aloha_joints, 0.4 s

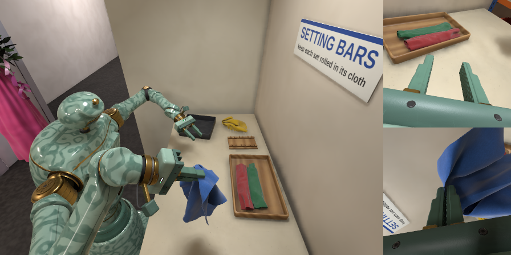R joints 114 59 -55 104 107 -91 -32, 595 -279 404, 83 31 -47, -47 -7 -88, 2. L joints 114 71 -102 124 -119 22 22, 566 177 181, 66 -66 -35, -70 -71 1, 40. Torso joints 227. Base. Camera 615 -609 786, -7 82 -57, 100 5 -5
[1.993, 1.233, -1.786, 2.171, -2.070, 0.381, 0.379, 0.36, 1.994, 1.032, -0.954, 1.810, 1.862, -1.583, -0.555, 0.02, 0.227, 0.000, 0.000, 0.000]

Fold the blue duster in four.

[1.993, 1.235, -1.786, 2.172, -2.070, 0.382, 0.379, 0.36, 1.995, 1.033, -0.953, 1.813, 1.862, -1.582, -0.555, 0.00, 0.227, 0.000, 0.000, 0.000]
